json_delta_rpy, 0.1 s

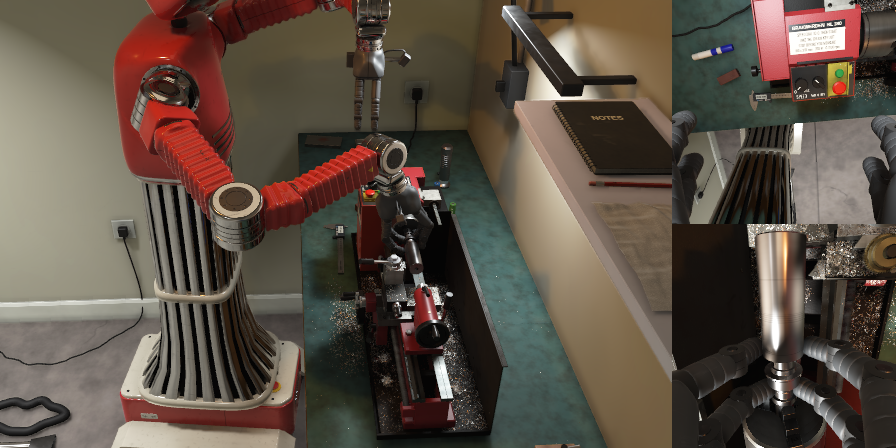R 570 -307 189, 29 8 -96, -95 -12 -29, 28, tips 19 -22 146, 18 22 147, -18 14 147, -18 -15 146. L 464 -86 396, 0 0 -100, 0 -100 0, 126, tips 18 74 147, 18 -74 147, -18 -74 147, -18 74 147. Camera 491 -1625 1128, -5 82 -56, 100 7 1

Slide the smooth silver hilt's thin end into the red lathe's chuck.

{"right": {"grip": 0.21, "thumb": {"thumb_x": 0.0, "thumb_y": -1.4, "thumb_z": -0.5}}}
